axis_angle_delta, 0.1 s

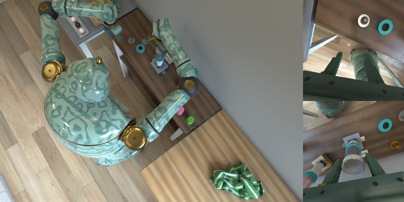R 531 -37 197, 1 0 -100, 39 92 0, 60. L 463 242 148, 0 1 -100, -9 -100 -1, 56. Base. Camera 56 -340 1203, 21 16 -96, 62 -79 0

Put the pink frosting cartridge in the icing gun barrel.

right position: 0.0 0.0 0.8; rotation: 0.00 0.01 1.00 3.0
left position: 0.0 0.0 0.0
base: 0.0 0.0 0.0
